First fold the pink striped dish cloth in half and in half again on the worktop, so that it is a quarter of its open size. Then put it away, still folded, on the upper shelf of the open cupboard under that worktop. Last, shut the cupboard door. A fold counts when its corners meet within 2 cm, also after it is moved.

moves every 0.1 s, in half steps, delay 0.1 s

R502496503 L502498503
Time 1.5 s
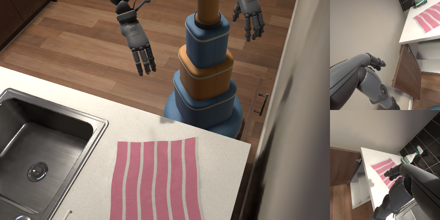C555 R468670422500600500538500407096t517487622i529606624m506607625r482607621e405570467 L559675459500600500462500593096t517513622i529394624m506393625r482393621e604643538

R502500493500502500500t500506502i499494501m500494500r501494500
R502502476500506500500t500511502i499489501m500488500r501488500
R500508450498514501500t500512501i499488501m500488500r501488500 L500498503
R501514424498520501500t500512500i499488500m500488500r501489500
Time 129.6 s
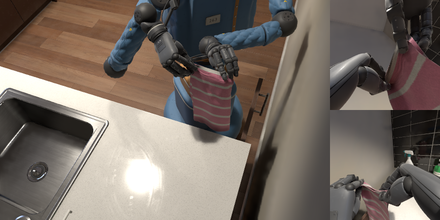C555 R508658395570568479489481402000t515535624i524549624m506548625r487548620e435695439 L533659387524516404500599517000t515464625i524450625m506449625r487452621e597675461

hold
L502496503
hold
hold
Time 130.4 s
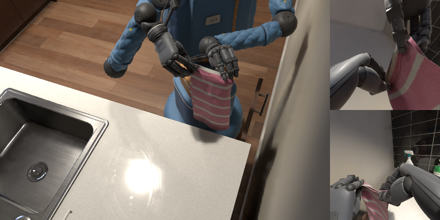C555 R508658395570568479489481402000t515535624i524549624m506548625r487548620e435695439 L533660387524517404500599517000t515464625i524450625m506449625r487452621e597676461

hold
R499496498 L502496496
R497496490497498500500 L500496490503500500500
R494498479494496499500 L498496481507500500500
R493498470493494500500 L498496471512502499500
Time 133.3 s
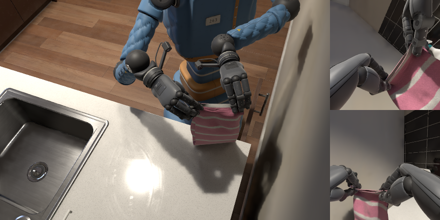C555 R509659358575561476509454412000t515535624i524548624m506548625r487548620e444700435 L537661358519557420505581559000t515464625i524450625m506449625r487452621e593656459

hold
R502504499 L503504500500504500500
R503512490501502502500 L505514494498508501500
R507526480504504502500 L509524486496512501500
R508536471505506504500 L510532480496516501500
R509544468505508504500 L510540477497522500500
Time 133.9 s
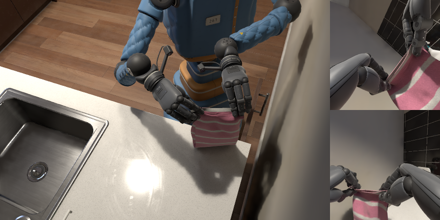C555 R510662356575562475508455411000t515535624i524548624m506548625r487548620e445700435 L537664356515556419508581558000t515464625i524450625m506449625r487452621e595658459

R508544467506510505500 L511544474497524500500
R508548467509510508500 L510542473502522499500
R506548468507512510500 L507540472506522498500
R505550474507512510500 L505542476506520498500e486510501
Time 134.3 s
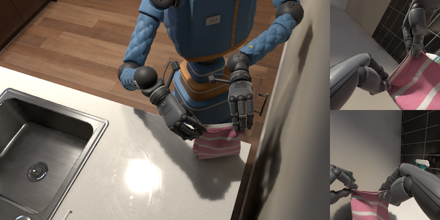C555 R511673348570566474504461408000t515535624i524548624m506548625r487548620e448702434 L539674350502556417517582555000t515464625i524450625m506449625r487452621e598664459

R504550479506508511500 L505546484506516498500
R503552488502504509500 L505550494504512499500
R503556498499502506500 L504558499503508500500
R502556506498502507500 L504558505500504500500
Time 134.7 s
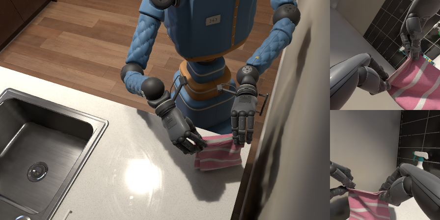C555 R512687342563572473501464407000t515535624i524548624m506548625r487548620e450705436 L539686345491560420526579556000t515464625i524450625m506449625r487452621e596670460

R501552514493500510500 L502554513
R500548527487498512500 L502550523500496500500
R502544536485498514500 L503546530500490500500e508528507
R501542542485500514500 L500542537500486500500e508526507
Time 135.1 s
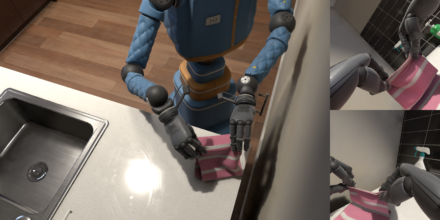C555 R512698345559575469503460408000t515535624i524548624m506548625r487548620e448710441 L539698347492560420526579556000t515464625i524450625m506449625r487452621e596677462

R502540543485498514500 L503540540502484499500e506528508
R502538546484498512500 L501536542502482499500e500528510
R502534546484498512500 L501534542503482500500
R502530543487500510500 L500530540504480499500
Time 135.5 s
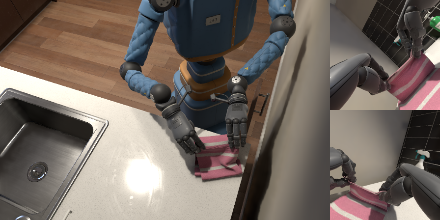C555 R512707353552576461509450414000t515535624i524548624m506548625r487548620e445716451 L539707355501560420519578559000t515464625i524450625m506449625r487452621e598682463

R502524536489500508500 L501524534503480498500
R500518527491500504500 L501516524502484499500
R502510519495500504500 L500510517502490499500
R503502510497500502500
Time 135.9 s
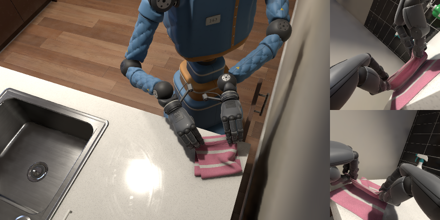C555 R512714361547575454512443419000t515535624i524548624m506548625r487548620e444721461 L539714362513562423511577563000t515464625i524450625m506449625r487452621e595688465

R501498504 L504498505500498500500
hold
hold
R501500504 L502498506
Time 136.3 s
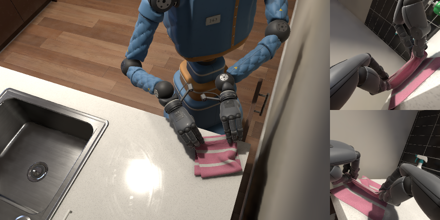C555 R512714361547575453512442419000t515535624i524548624m506548625r487548620e444721462 L539714363514562423510577564000t515464625i524450625m506449625r487452621e595688465

R500502507 L501500512
R502506509 L502504519e506518508
R501510512 L501506522e508524511
R501510512 L502504519
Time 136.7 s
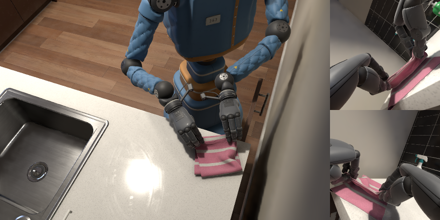C555 R512715362547575453512442419000t515535624i524548624m506548625r487548620e444722463 L539715364514562423510577564000t515464625i524450625m506449625r487452621e596690466

R500504507 L502502513
L502498509
hold
hold
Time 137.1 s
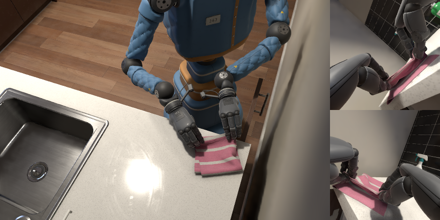C555 R513717363547575453512442419000t515535624i524548624m506548625r487548620e444723465 L539716367514562423510577564000t515464625i524450625m506449625r487452621e598692467

R502490499
R504482492
R505474486
R505472484
